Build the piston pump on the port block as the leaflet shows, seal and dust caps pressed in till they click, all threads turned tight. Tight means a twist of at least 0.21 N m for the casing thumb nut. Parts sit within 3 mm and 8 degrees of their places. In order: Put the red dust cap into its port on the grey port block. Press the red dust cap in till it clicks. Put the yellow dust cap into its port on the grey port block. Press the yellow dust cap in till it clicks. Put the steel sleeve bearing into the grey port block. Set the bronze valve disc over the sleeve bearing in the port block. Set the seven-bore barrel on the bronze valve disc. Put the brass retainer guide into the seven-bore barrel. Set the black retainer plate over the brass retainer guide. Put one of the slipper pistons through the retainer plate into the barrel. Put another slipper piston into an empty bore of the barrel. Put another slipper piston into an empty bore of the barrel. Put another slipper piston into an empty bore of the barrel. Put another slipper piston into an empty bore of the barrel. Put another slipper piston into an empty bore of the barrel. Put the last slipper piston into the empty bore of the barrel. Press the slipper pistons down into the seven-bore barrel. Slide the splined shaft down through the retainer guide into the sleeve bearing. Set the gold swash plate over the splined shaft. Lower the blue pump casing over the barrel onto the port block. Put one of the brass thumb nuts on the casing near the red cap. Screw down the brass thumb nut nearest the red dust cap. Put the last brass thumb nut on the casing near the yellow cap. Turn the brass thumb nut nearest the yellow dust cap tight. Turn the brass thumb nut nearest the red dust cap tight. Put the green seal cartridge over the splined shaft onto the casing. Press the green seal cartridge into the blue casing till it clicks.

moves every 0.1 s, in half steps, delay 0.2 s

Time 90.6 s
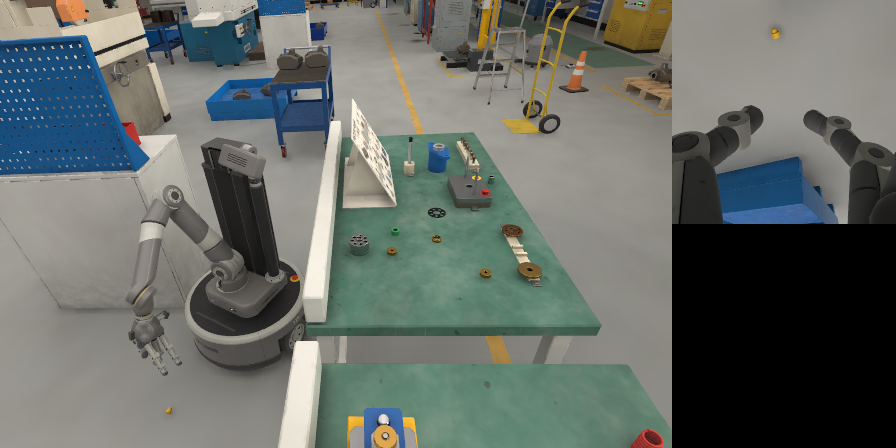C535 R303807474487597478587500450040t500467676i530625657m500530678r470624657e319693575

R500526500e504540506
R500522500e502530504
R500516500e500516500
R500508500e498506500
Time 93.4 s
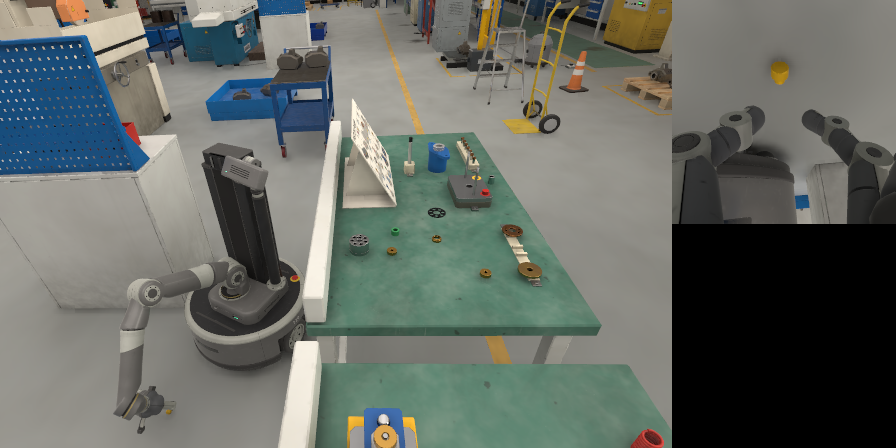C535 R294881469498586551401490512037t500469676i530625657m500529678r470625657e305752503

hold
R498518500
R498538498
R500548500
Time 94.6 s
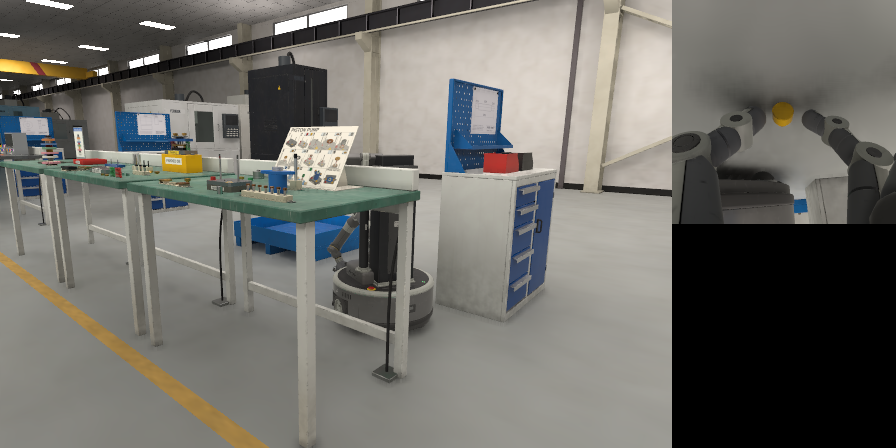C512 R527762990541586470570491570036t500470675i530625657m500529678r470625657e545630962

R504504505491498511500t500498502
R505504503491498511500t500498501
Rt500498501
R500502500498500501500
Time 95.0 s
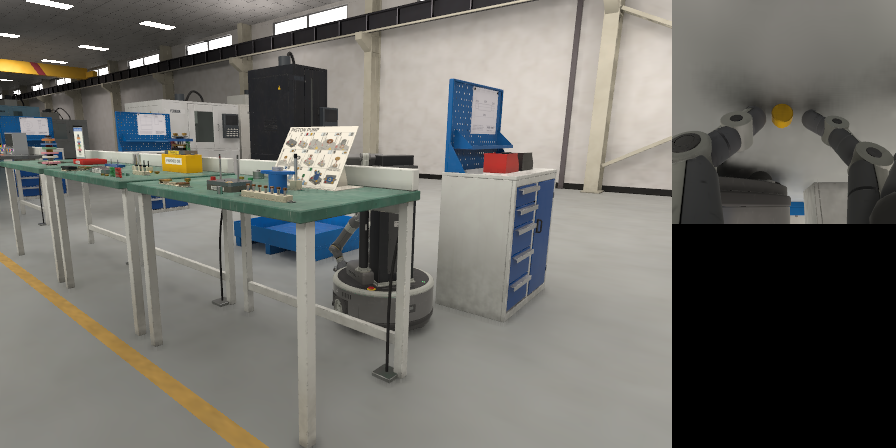C512 R527763990537587466570499572036t500470676i530625657m500529678r470625657e548631964

Rt500500499m500501500
Rm500501500
Rt500505499m500496500
Rt500512500m500489500
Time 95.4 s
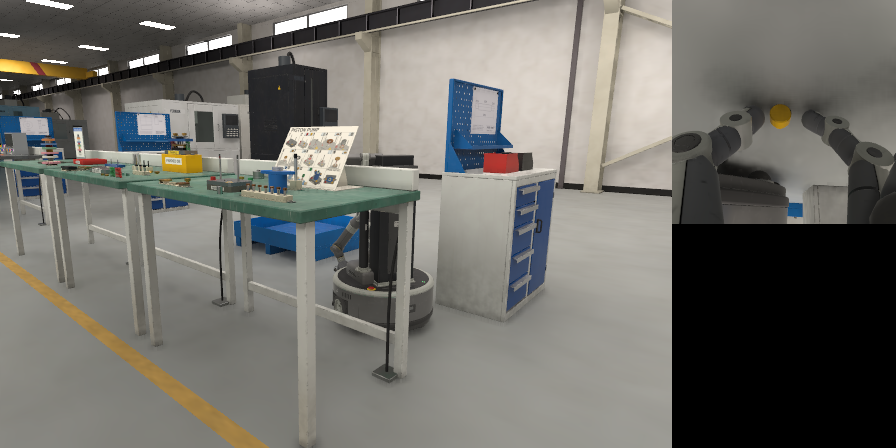C512 R528763991535586464570502572037t500468676i530625657m500528678r470625657e549632964

hold
Rt500501500m500496499
Rt500505499i500497503m500489497r500496503
Rt500509497i500493506m500483495r500493506
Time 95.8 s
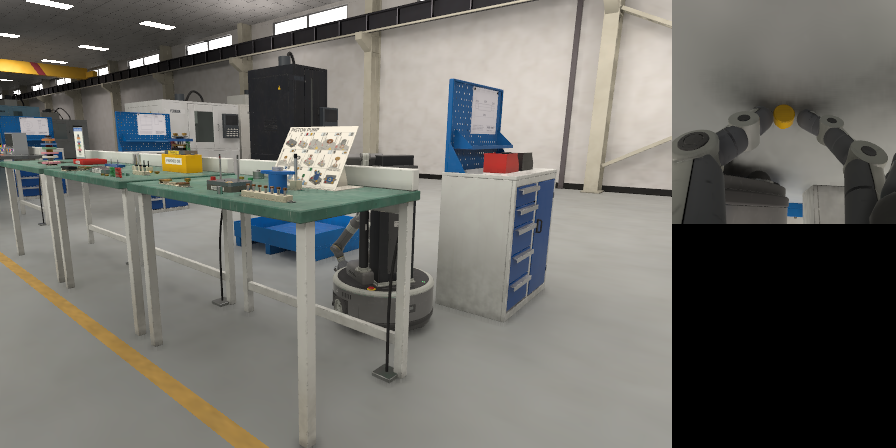C512 R528763991535587464570502572022t500478676i530625657m500523678r470625657e549632964

Rt500510497i500493506m500483495r500493506
Ri500492506m500486495r500492506
Rt500510497i500492506m500486495r500492506
Ri500492506r500492506
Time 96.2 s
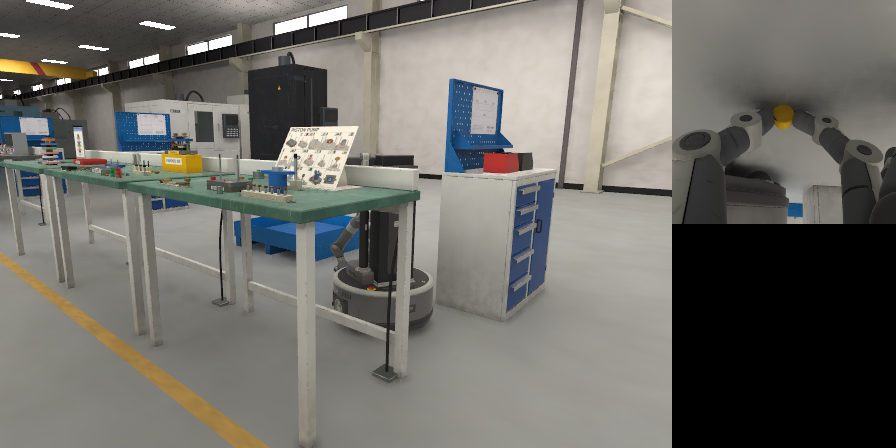C512 R527763991535587464570502572016t500479675i530619662m500518677r470618662e549632964

Ri500492506r500492505
R500498497r500492505
R500480497i500492506r500492505
R500458497i500492505m500485494r500492505
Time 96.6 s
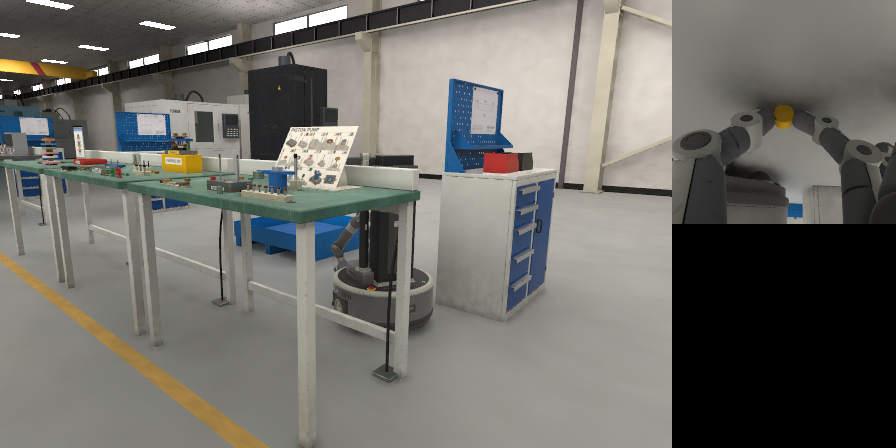C512 R528763991535587464570502572015t500479675i530616664m500518678r470608670e549632964

R500448500498500501500t500508497i500494504m500487495e514466491
R500452500t500504498i500496503m500492497
R501470502t500503499i500496502m500494498r500500499
Ri500499500r500502499
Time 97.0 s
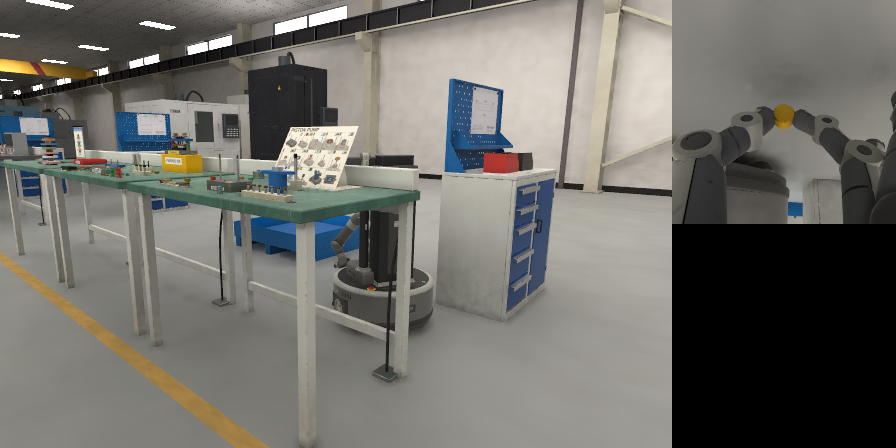C512 R528754990534587464569502572016t500480675i530607671m500518678r470600675e551626962

Rt500504499i500502499r500501499
Ri500499500
R500496500i500499501
R499476496503502500500i500501499
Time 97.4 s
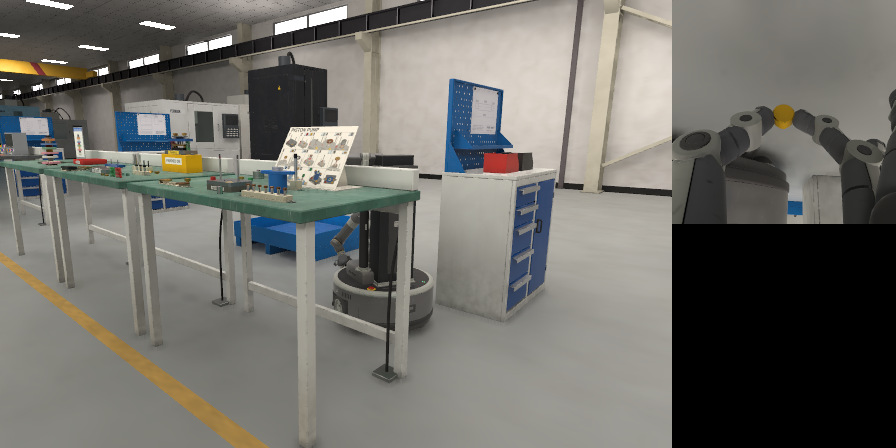C512 R528752990534587464570503572017t500479676i530607671m500518678r470600674e551624962

R498450491508506504500i500500499
R497430490514510507500i500501499
R498420488516514507500i500498501e535418458
R498416486519516507500i500496502e539416449
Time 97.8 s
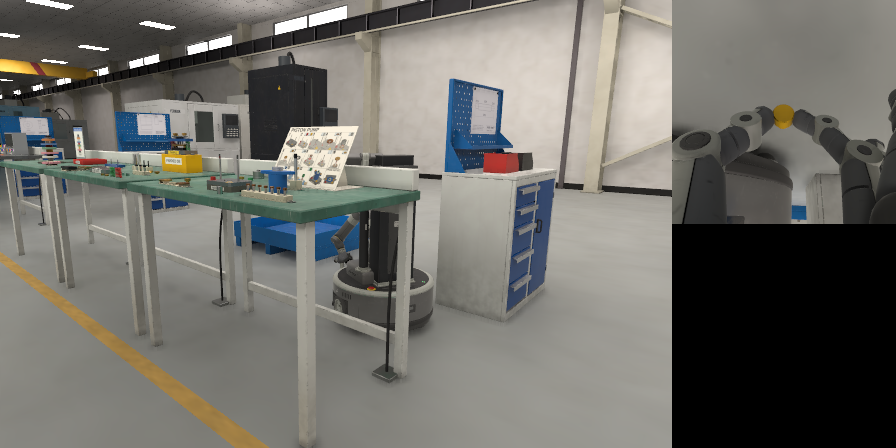C512 R527744989532589466572501570017t500479676i530605672m500518678r470600674e553618959

R498416486521518509500
R497416487520518512500
R498416486519520513500i500498501
R498416486519520513500
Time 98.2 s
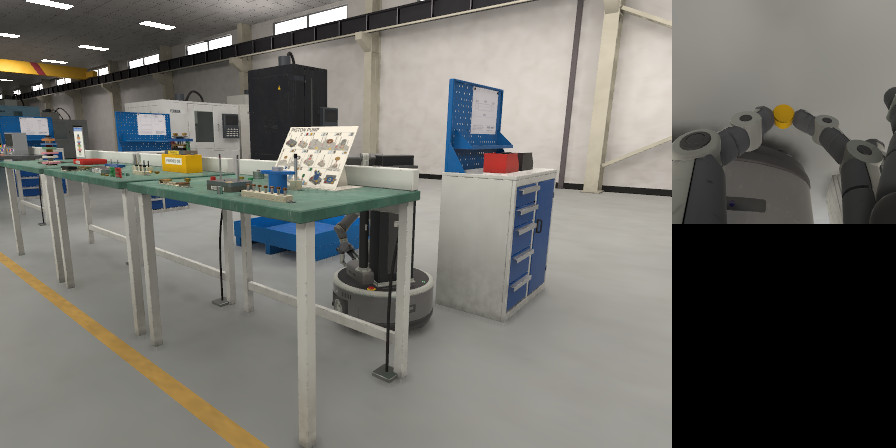C512 R526726987522595478580496560017t500479676i530601673m500518678r470600674e561599948

R496418485520520515500t500505499m500493498
R496418485519518513500m500494498e525436414
R498416486516518513500
R498418486513516513500t500505498m500493497r500499500
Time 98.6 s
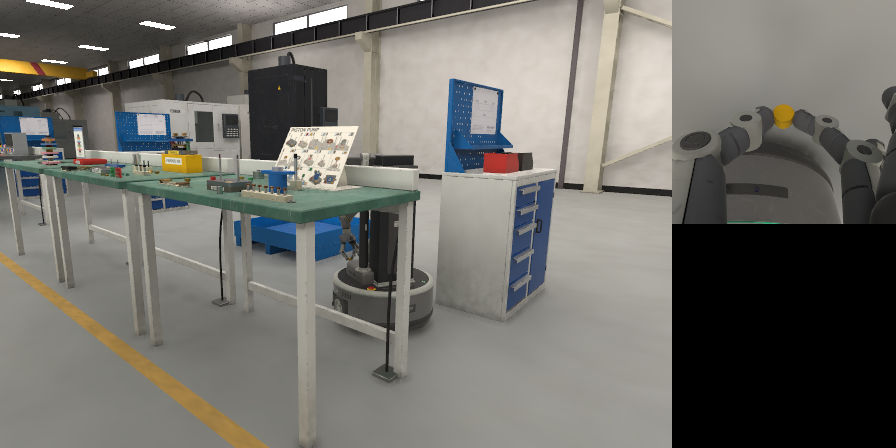C512 R525708984509599491588496547017t500479676i530600674m500518678r470600674e567582930

R497420487509512511500t500506498i500497501m500491497r500498501
R495430488505508506500t500507497i500496502m500489496r500497501
R498444491t500508497m500488495r500497501
R499470496i500497501m500486495r500497501
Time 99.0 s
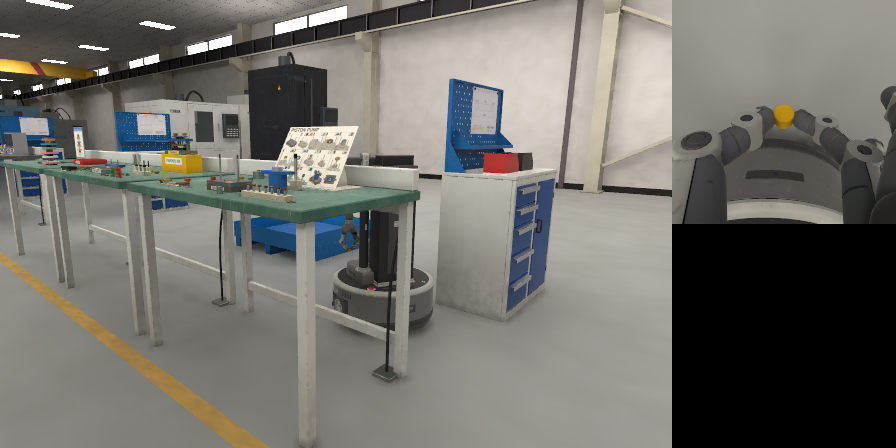C512 R525690981500600500593500537016t500479676i530598674m500519678r470599674e569571911

Rt500509497m500484494
R500500500t500508497m500487495r500499501
Rt500504498i500499501m500492497r500498501
R497502500498498501500t500503499i500501500m500494498r500501500
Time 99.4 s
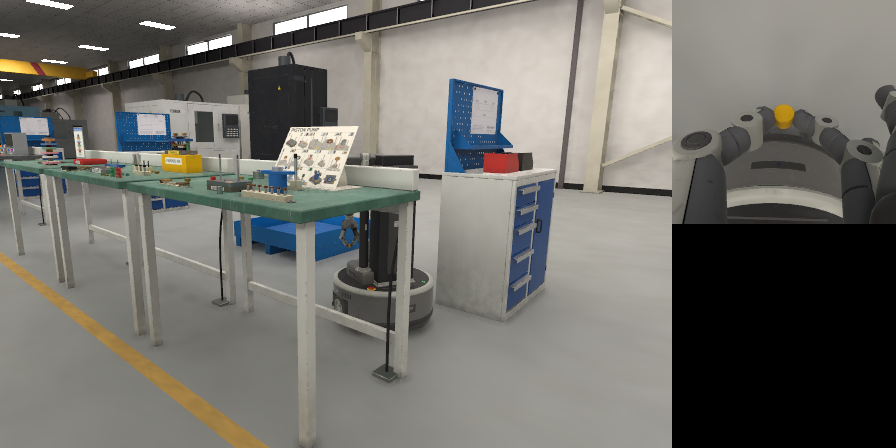C512 R524684980500600500593500536015t500480675i530595676m500518678r470595676e568568905

R490516501497490505500i500503499r500503499
R480530501495478509500i500504498r500504498
R470544499493464516500e527522551
R465552498492452522500t500505498i500501499m500492497e538532564
R463554500493446526500t500506498i500499501m500491497r500499501e547540568
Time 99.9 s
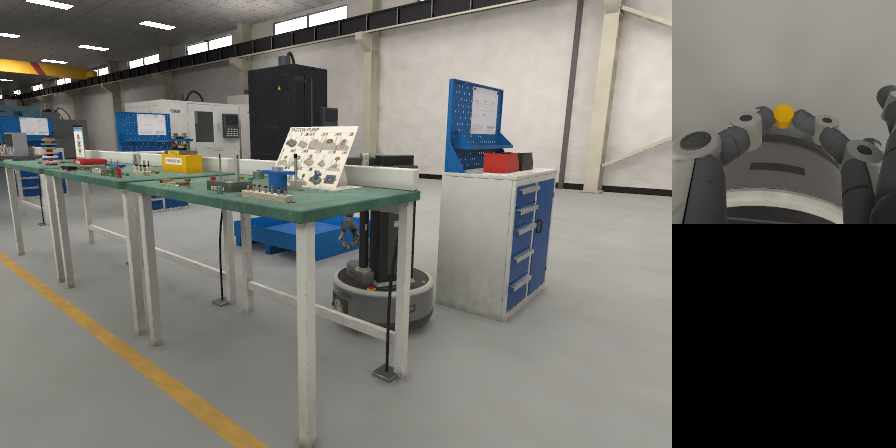C512 R522688980497600497590504544017t500479676i530597675m500518678r470598675e569570909

R464552501494444531500t500508497i500498501m500489496r500497501
R469550500496444532500i500497501m500487495
R472548500499444533500t500509497m500486495r500497501
R472546500501446536500t500509497m500485494
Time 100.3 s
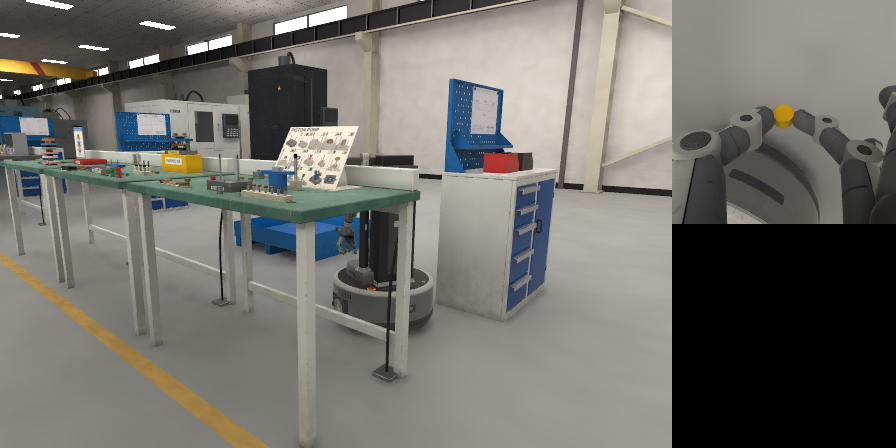C512 R514699979481597487563522574016t500479675i530598675m500518678r470598675e579578924

R472548500504448539500t500510497
R473548499506450539500i500500501e567590561
R473548499509452539500e564600558
R472552500511452541500
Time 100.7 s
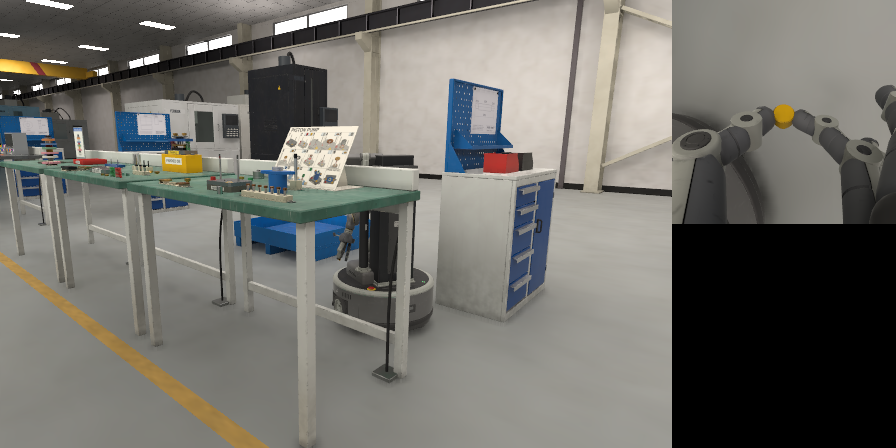C512 R507710979464590475520533592015t500480675i530595676m500518678r470595676e591594939

R470554499513454544500
R469558500516456544500
R469562500519458544500
R465570498519460544500
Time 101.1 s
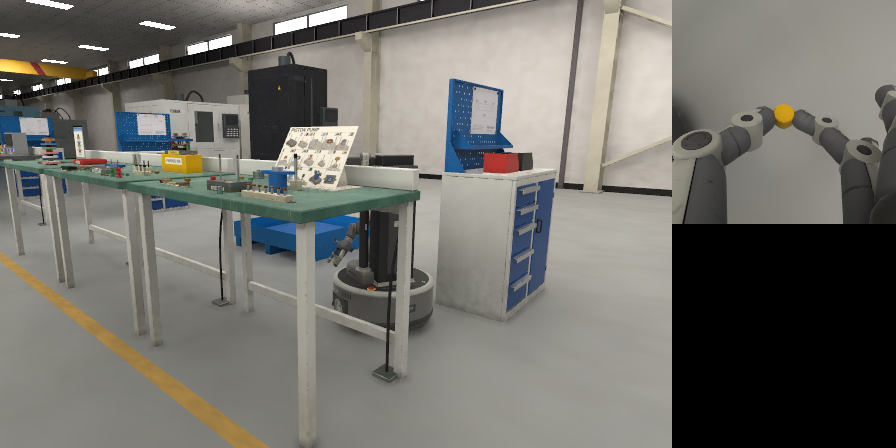C512 R500721979448578465475525594015t500480675i530595677m500518678r470595676e604617951

R465576498518466543500
R465580498517474536500
R467580499515480527500e492610515
R472578498507490515500e481586511
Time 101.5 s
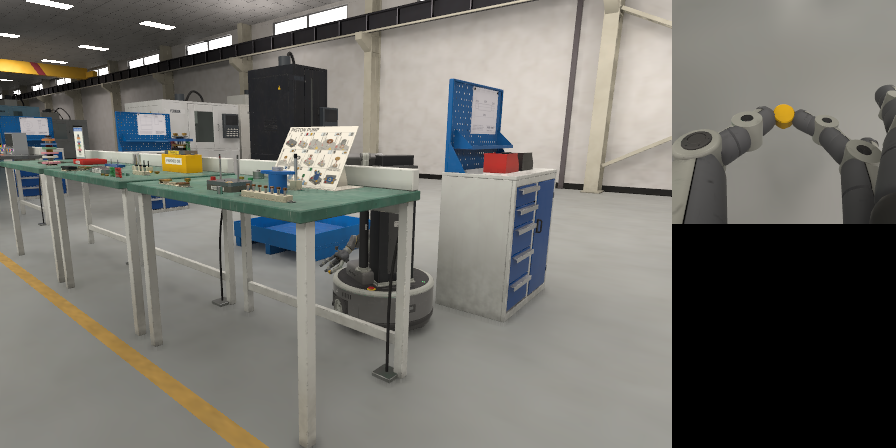C512 R492736978436564457444499583015t500480675i530595677m500518678r470595676e609646958

R477574498e476562509
R486558499e480540507
R493542498e491528502
R498520501e494512502
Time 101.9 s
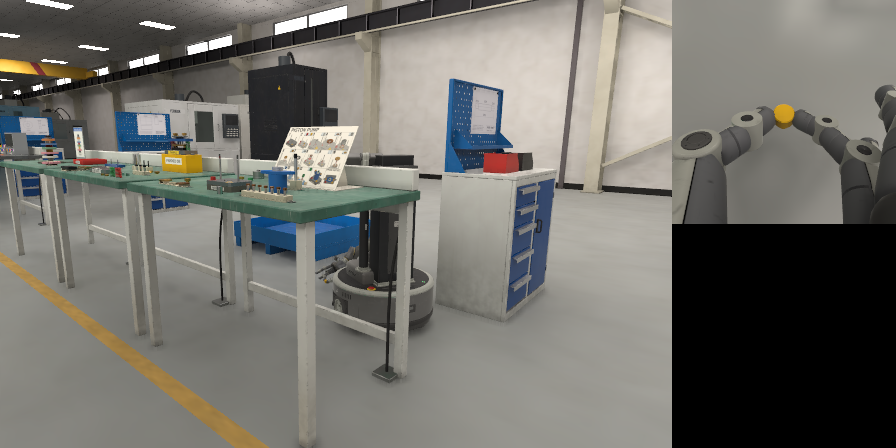C512 R486753978432558454437486576015t500480675i530595677m500518678r470595676e605666961

Rt500506498m500489496
Rt500505498m500491497
R500502500t500504499i500501499m500494498r500501500
R500502500i500503498r500503499
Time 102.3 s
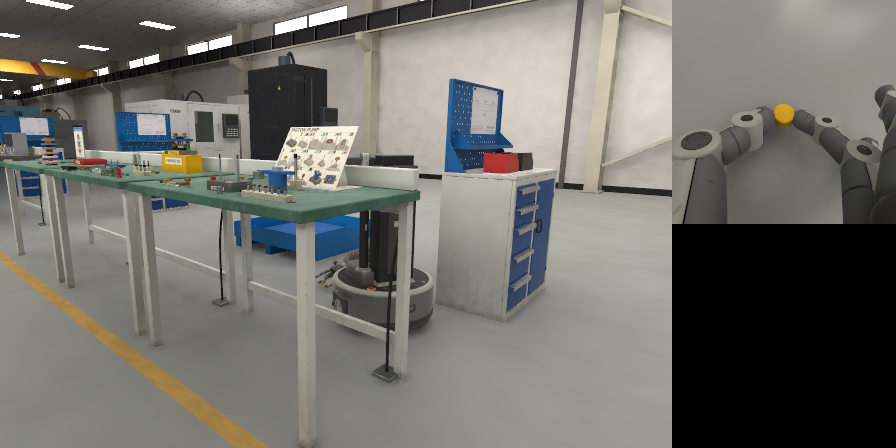C512 R485758978432558455437486577015t500480675i530595677m500518678r470595676e603670961

R500510500r500504499
R500518500i500503498r500503498
R500518500
R500514500
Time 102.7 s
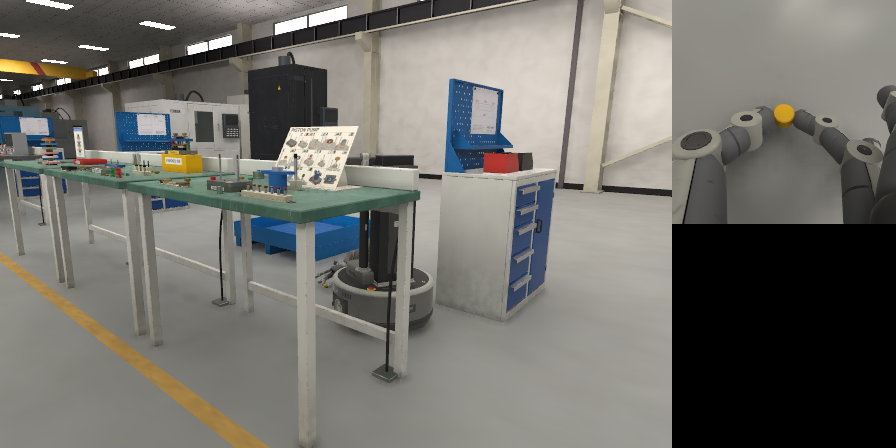C512 R485759978432558455437486577016t500479676i530597675m500519678r470598675e603670961

hold
hold
Rt500505498m500491497r500500501
Rt500504499m500493498
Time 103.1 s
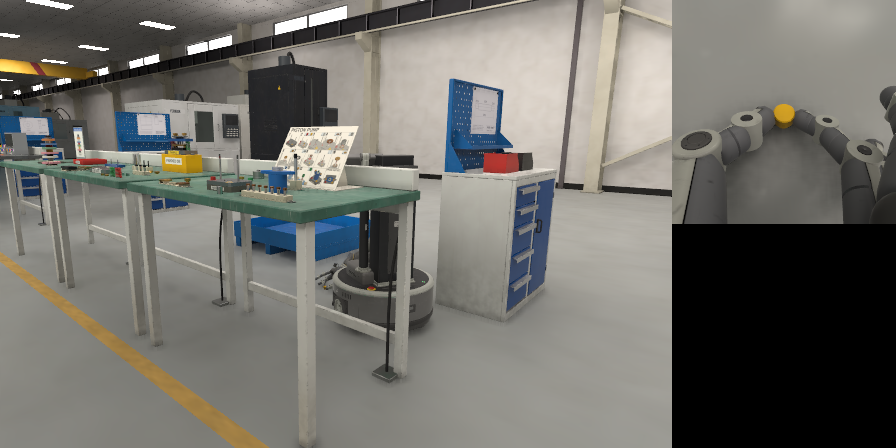C512 R485762978432558455437487577016t500479676i530599674m500519678r470599674e602672961

Rt500503499m500494498
Rt500501500m500498500r500499500
Rt500499500m500501500
Rt500498500m500502500r500500499
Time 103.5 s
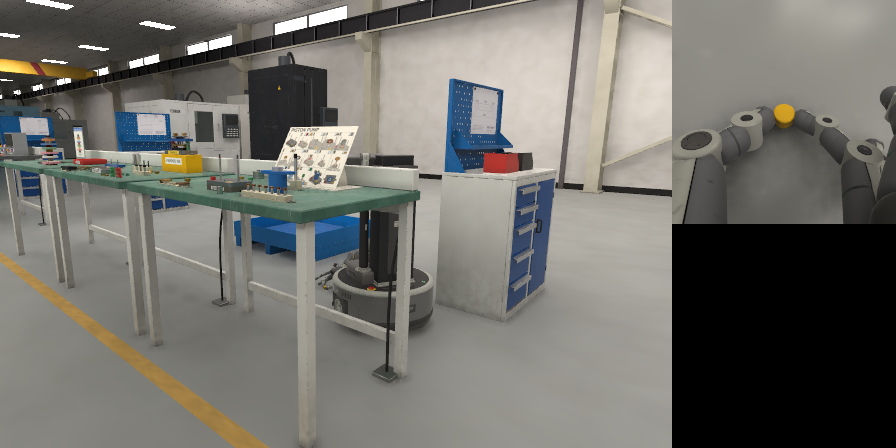C512 R485762978432558455437486577016t500479676i530599674m500519678r470599674e602672961

Rt500496500m500503500
Rt500495500m500504500
Rt500490500i500512493m500509500r500512493
Ri500519489r500515492
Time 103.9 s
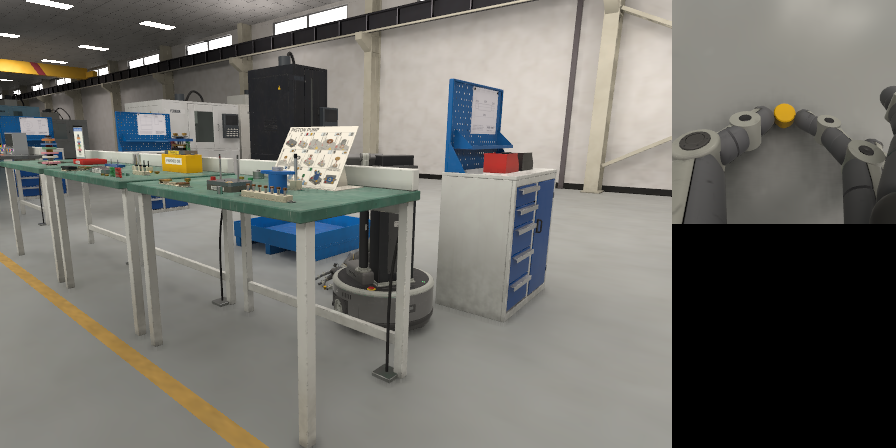C512 R485762978432558455437486577021t500477676i530599674m500521678r470599674e602672961

Ri500519488r500519488
Ri500514490r500515490
Ri500508493m500501500r500510492
Ri500505496r500506495
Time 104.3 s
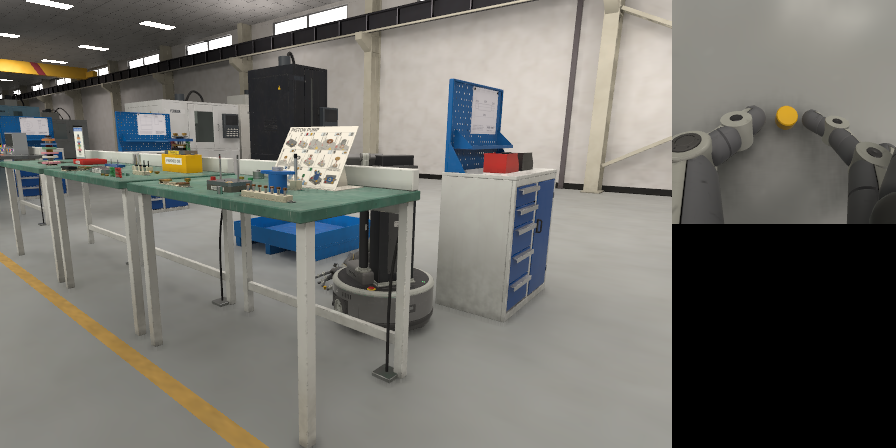C512 R485763978432558455437486577038t500469676i530615664m500529678r470613666e602672961

R500498500i500503497
R499482498502502493500
R497466500501506483500
R496462501504510473500
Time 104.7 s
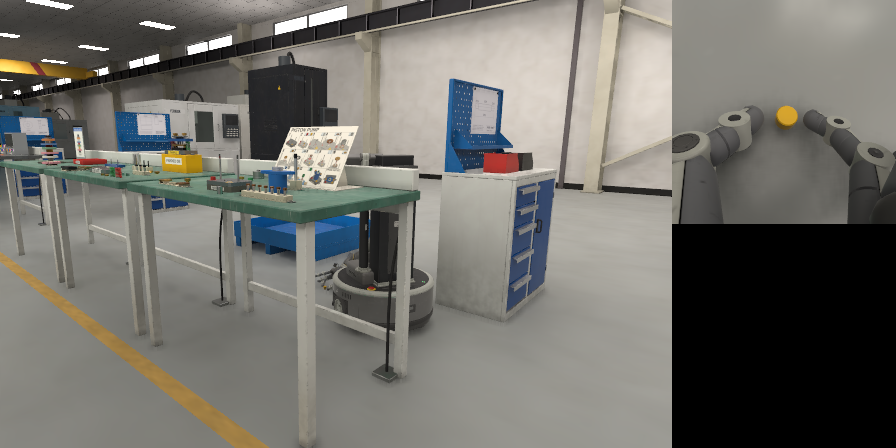C512 R485762978432558455437487577039t500468676i530624658m500530678r470624658e602672961

R496472498505514465500
R495478497506516464500
R493484498506516464500e441398505
R494486500508518462500
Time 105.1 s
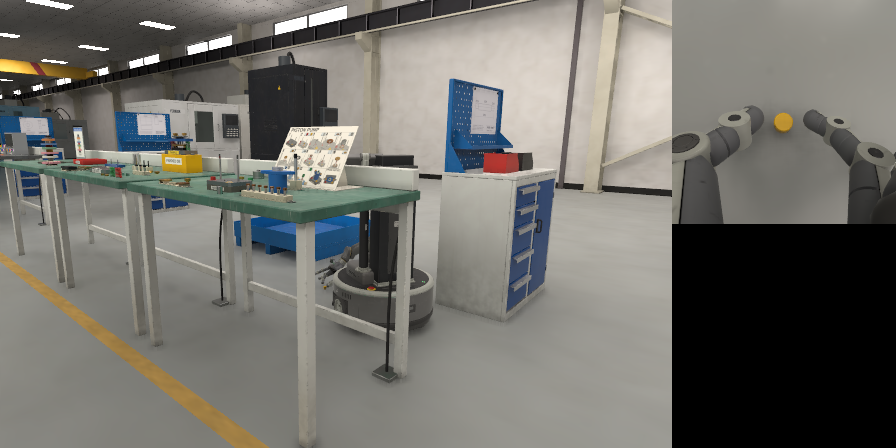C512 R484756978441571461442496581040t500467676i530624657m500530678r470624657e598654964

R493488498509518464500
R495490497510518465500
R496492498510520465500
R496492498513520466500
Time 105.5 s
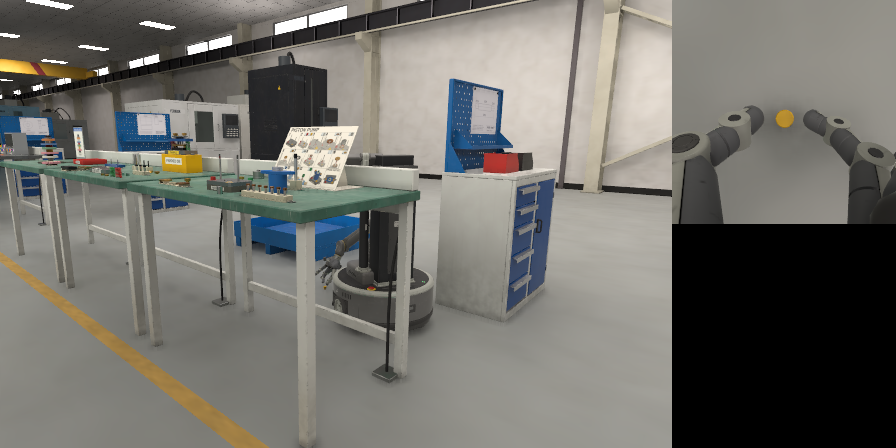C512 R483753977459587473454506588040t500467676i530624657m500530678r470624657e582632964

R495496497514520467500
R495496497514522467500
R496498498516522469500
R496498498515520472500
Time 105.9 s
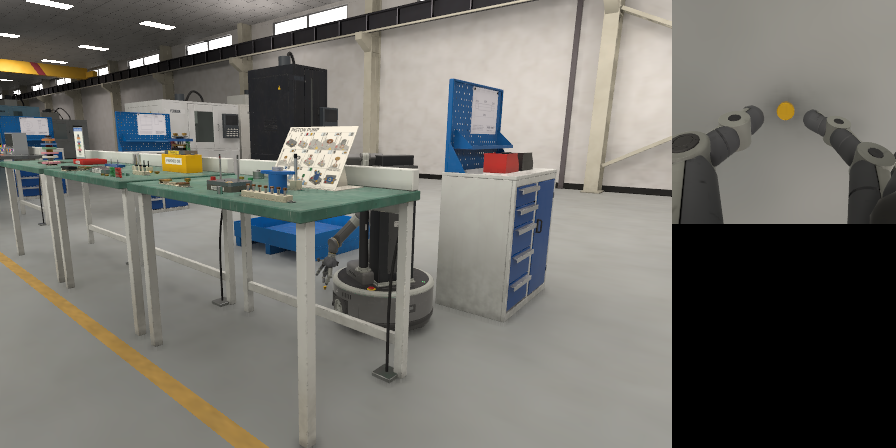C512 R483752977479597486470507595040t500467676i530624657m500530678r470624657e560614958

R496500498514516476500e425480466
R497500500508508485500
hold
R502500499502500499500
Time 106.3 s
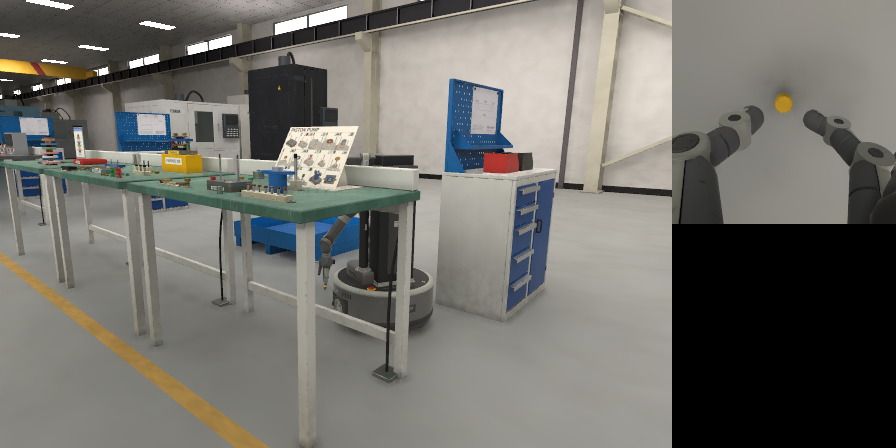C512 R482752977498600498486502599040t500467676i530624657m500530678r470624657e540607950

hold
hold
R499524498498502501500
R499544498
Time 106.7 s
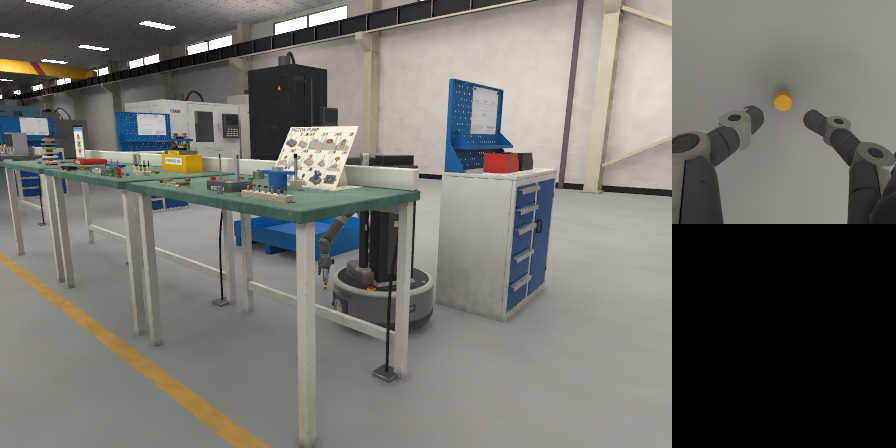C512 R482752977500600500487500599040t500467676i530624657m500530678r470624657e538606949

R499548498
R499536498
R500522500
hold
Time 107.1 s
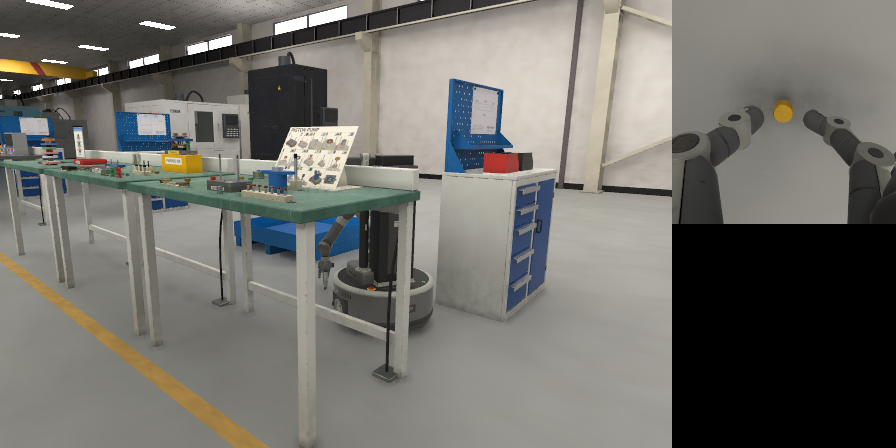C512 R482759977500600499488501599040t500467676i530624657m500530678r470624657e536611951

hold
hold
Rt500504500m500495500
Rt500505500m500494500
Rt500505500
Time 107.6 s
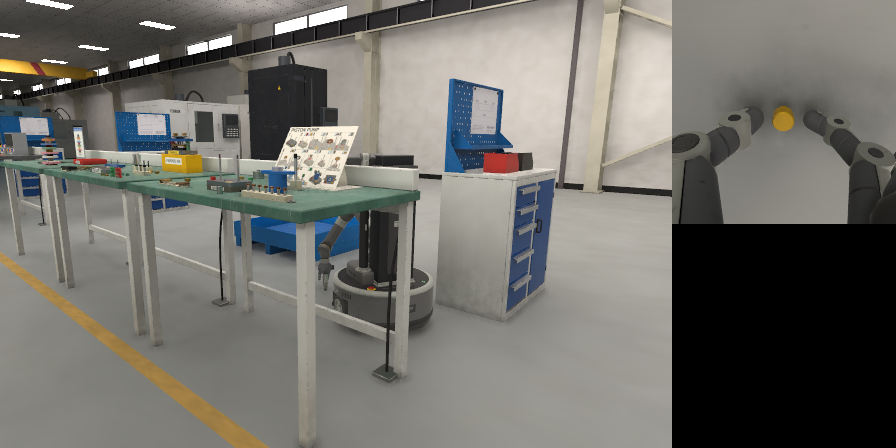C512 R482762977500600499488501599039t500468676i530624657m500530678r470624657e535613952

Rt500505500m500494500
Rt500505500m500494500
Rt500505500m500494500
Rt500505500m500494500
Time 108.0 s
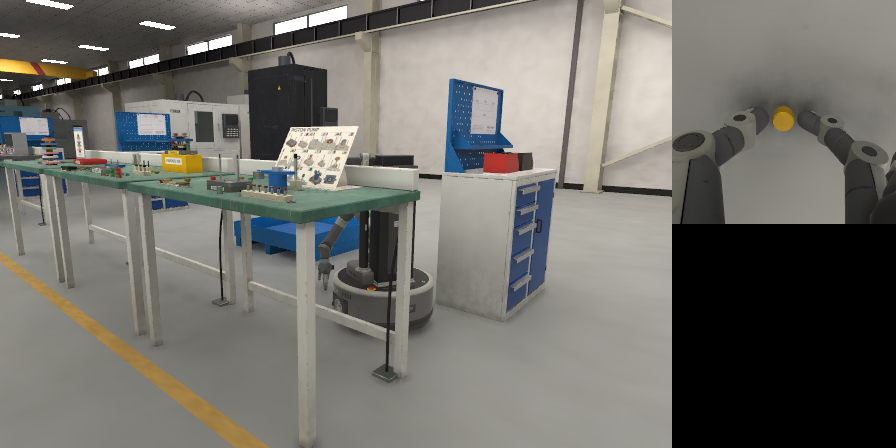C512 R482762977500600499488501599027t500473676i530624657m500523678r470624657e535613952

Rt500505500m500494500
Rt500502499i500500501m500495498
Rt500507497i500496503m500488494r500495504
Rt500512495i500493506m500481491r500493506
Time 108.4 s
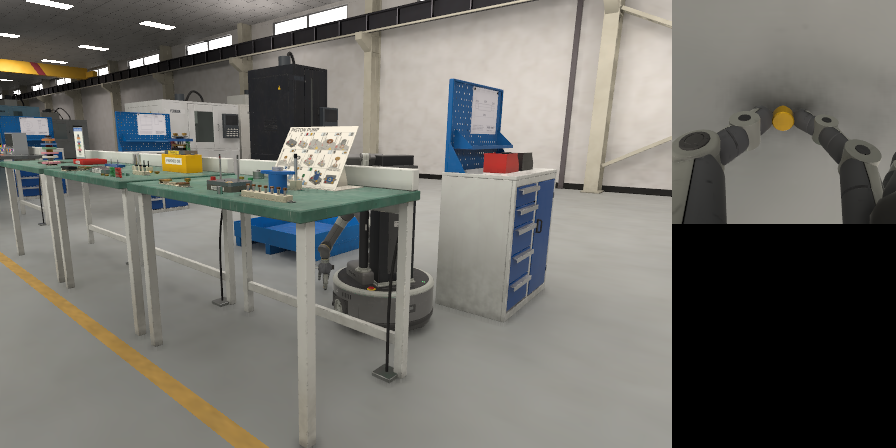C512 R482762977500600499488500599019t500477676i530624657m500519679r470624657e535613952

Rt500513495i500493506m500480491r500493506
R500496500t500513495i500492506r500492506
R500474500i500492506r500492506
R503448500500502500500i500492506r500492506
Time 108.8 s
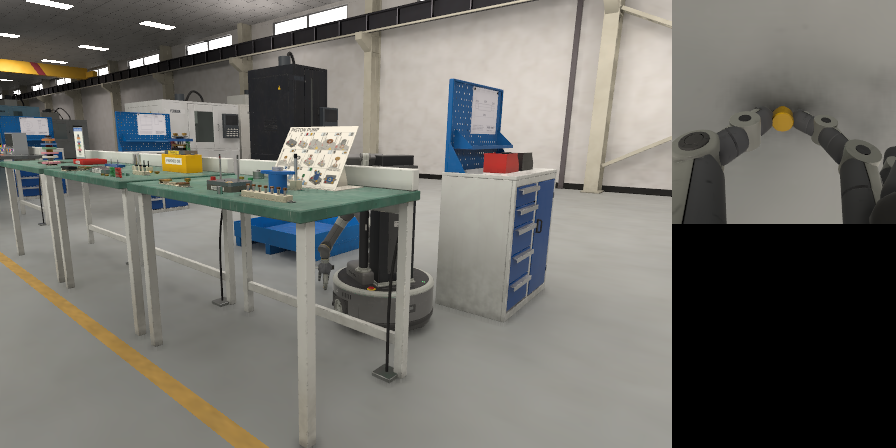C512 R482762977500600499488501599016t500478675i530618662m500517678r470618663e535613952

R508424501500504500500i500492505r500492505
R518410500500506500500i500492505r500492505
R530406501500514500500i500492505r500493504e547436466
R540410501499522498500i500492505r500493504e552438462
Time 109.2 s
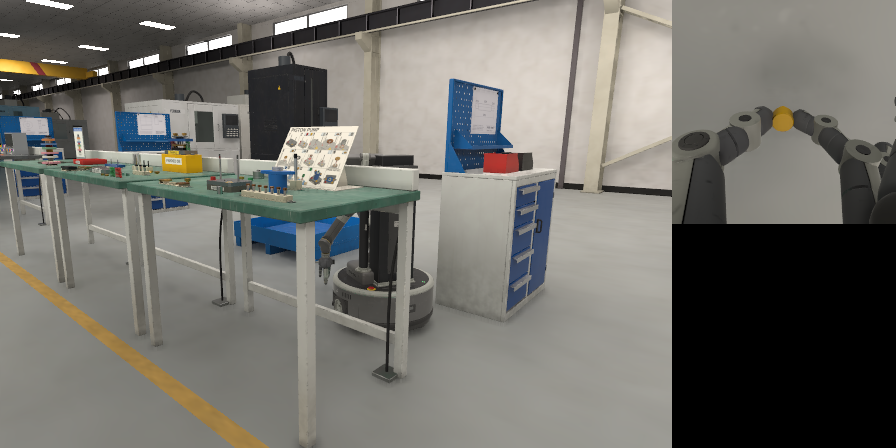C512 R483749977499600500490500599016t500478675i530608669m500517678r470607670e538606948

R548412501499528498500i500492504
R552412500499534498500
R555414501497540500500r500497501
R557416499497542500500i500497501
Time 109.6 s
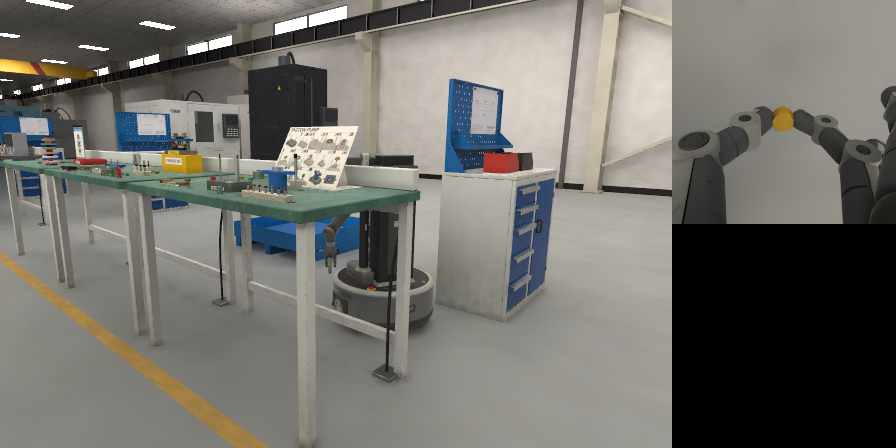C512 R493729977500600501508499600016t500478675i530598675m500517678r470600674e549591939

R558418501499544498500
R557418502499546498500r500497501
R558418501499544498500
R559418502499542498500
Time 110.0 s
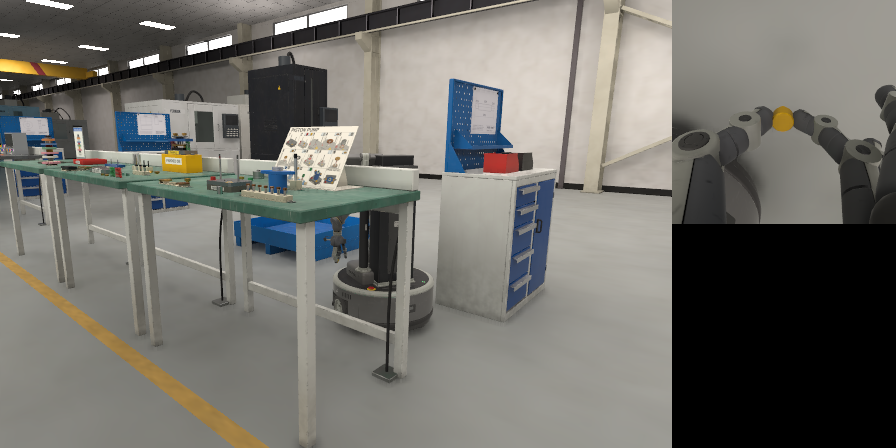C512 R505710977500600500540500592016t500478675i530595676m500517678r470597675e557578925

R561420501499538498500
R561424501499530498500
R551440502500518500500
R538460502
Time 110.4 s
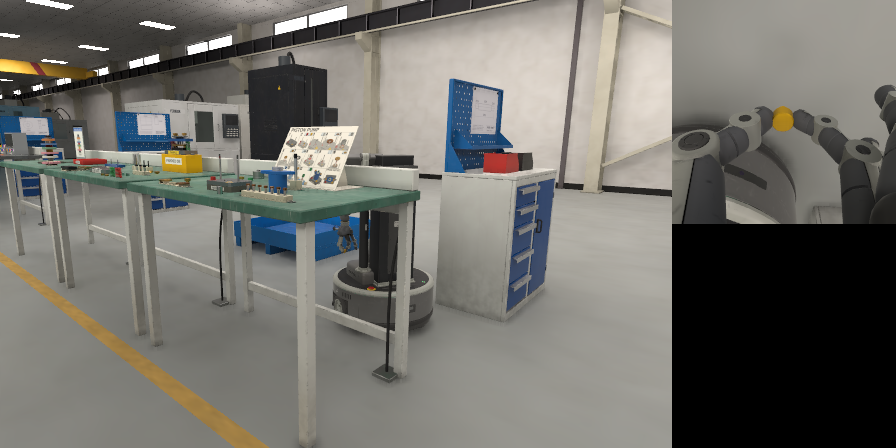C512 R518692978500600500565500576016t500478675i530595676m500517678r470595676e562570909

R521482500
R508494501
hold
R500500500499500498500
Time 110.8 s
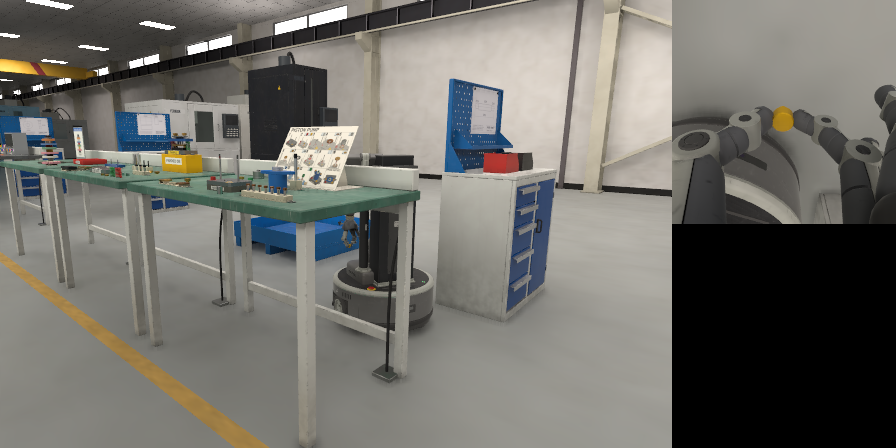C512 R525685978500600501569500572016t500478675i530595676m500517678r470595676e564567900

hold
hold
hold
R500498500e507496505
R500492500e507490505
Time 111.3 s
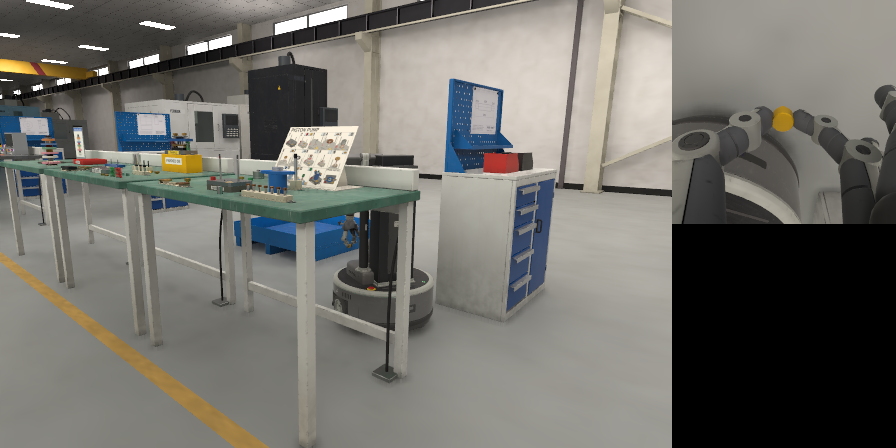C512 R525685978500600500569500572016t500478675i530595676m500517678r470595676e564567901

R500484500e503484500
R498476501e500478500
R500470500e500472500
R500466500e500464500
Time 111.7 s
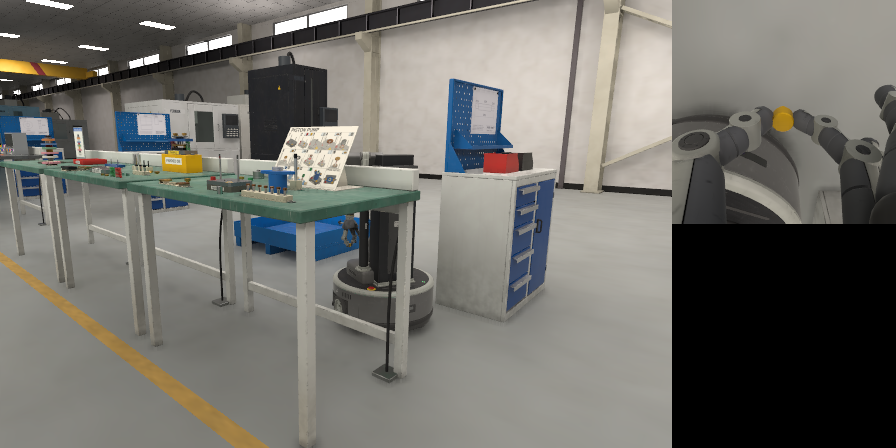C512 R525683978500600500569500572016t500478675i530595676m500517678r470595676e564565901

R500460500e500460500
R500454500e500458497
R500450500e500458494
R500454500e499458496
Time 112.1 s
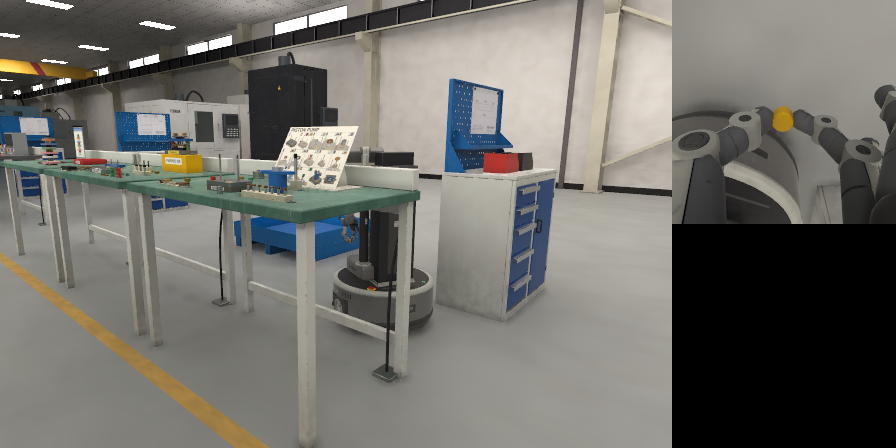C512 R525675978500600500569500572016t500478675i530595676m500517678r470595676e564558901

R500458500e499458498
R500460500e501460502
R500460500e501460502
R500460500e500460500
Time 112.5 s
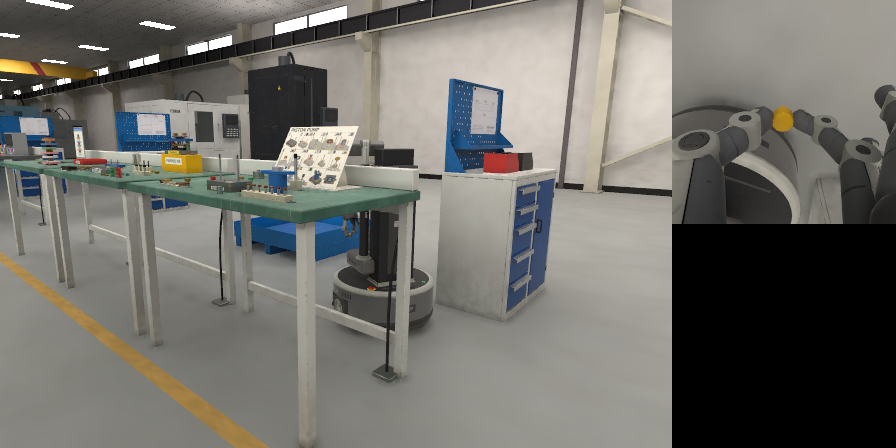C512 R525665978500600500569500572016t500478675i530595676m500517678r470595676e564548900

R500458500e500460500
R500462500e500460500
R500460500e500460500
R500460500e500460500
